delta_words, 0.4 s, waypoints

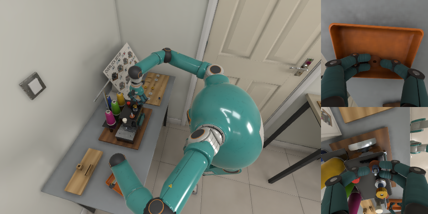R -116 761 707, 0 100 1, 90 0 -43, 18, tips 0 -18 129, 12 17 130, -12 17 131. L -159 912 280, -1 100 0, -86 -1 50, 19, tips 0 20 130, 12 -16 131, -12 -16 131. Base. Camera 918, 3 75 66, 100 -4 0

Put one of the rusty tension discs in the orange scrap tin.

R tipaway 0 close 11t500506500i500496500m500494500 L down 1 tipaway 0 open 2t500502500i500498500m500498500 B500500500
